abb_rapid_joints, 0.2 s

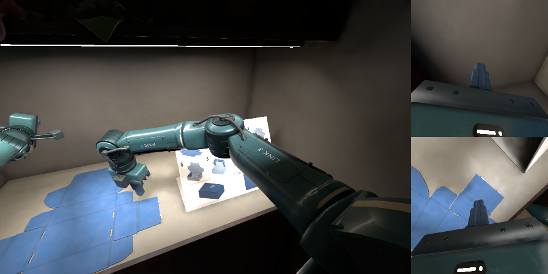R joints 92 9 -102 63 -90 86 -76, 561 -63 99, 5 -16 -99, -76 -65 7, 0. L joints 96 -14 131 29 0 -14 117, 857 187 302, 100 -5 -6, -3 38 -92, 0. Torso joints 471. Base. Head -32 29. Camera 107 -48 526, 75 -46 -48, -52 -85 0
T_ROB_R: MoveAbsJ [92.2,8.7,-102.5,63.2,-90.2,85.9,-76.2], vmax, fine, tool0;
T_ROB_R: g_MoveTo 0.0;
T_ROB_L: MoveAbsJ [96.3,-13.9,131.4,29.0,0.0,-14.4,117.4], vmax, fine, tool0;
T_ROB_L: g_MoveTo 0.0;
Set_torso [470.7];
Set_base [0.0,0.0,0.0];
Set_head [-31.6,28.5];

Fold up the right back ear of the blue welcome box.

T_ROB_L: MoveAbsJ [96.3,-13.8,131.4,28.9,0.1,-14.4,117.3], vmax, fine, tool0;
Set_base [11.7,-28.9,2.9];
